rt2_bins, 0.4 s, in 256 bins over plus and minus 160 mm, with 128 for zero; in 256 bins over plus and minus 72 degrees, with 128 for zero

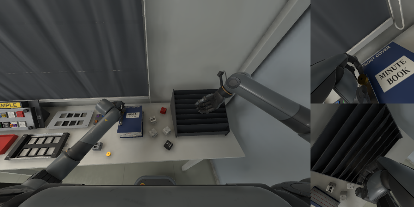R 500 -249 253, -3 87 -50, 2 -50 -87, 13, tips 17 32 123, 25 62 125, 6 61 125, -14 62 121. L 558 244 103, 0 -2 -100, -100 -4 0, 16, tips 17 -24 108, 26 -69 109, 6 -44 75, -13 -40 67. Base. Head 0 50. Camera 126 1 722, 64 0 -77, 0 -100 0

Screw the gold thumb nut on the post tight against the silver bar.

0 128 128 128 128 128 128 219 128 128 128 128 128 128 128 128 128 128 128 128 125 128 128 128 129 201 225 128 128 128 127 134 128 128 128 128 128 128 128 128 128 128 128 128
